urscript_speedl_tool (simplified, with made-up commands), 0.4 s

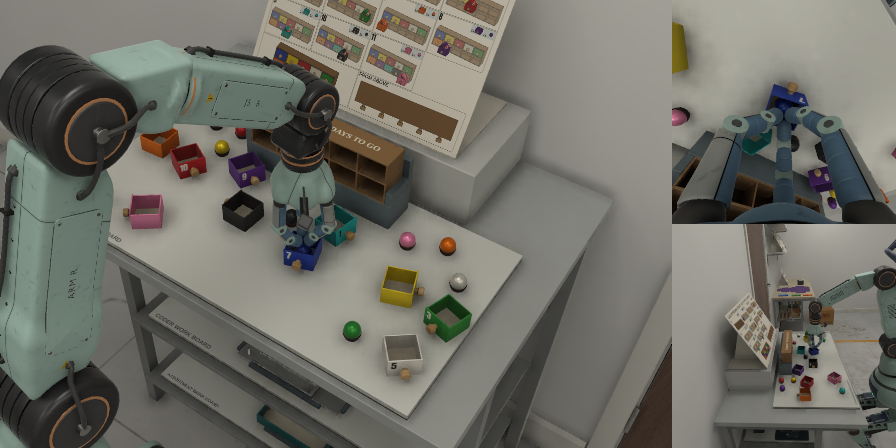R -24 868 863, 1 100 1, -90 0 44, 4, tips 0 -10 147, 9 5 147, -9 5 146. Base. Camera 1732, 2 70 72, 100 -3 0

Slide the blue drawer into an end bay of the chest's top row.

speedl(in_tool([0.002, 0.000, -0.015, 0.01, -0.01, 0.07]), a=5)
rq_move(197)
set_thumb([0.000, -0.035, 0.000])
set_index([0.031, 0.017, 0.000])
set_middle([-0.032, 0.019, 0.001])
set_base([0.000, 0.000, 0.000])
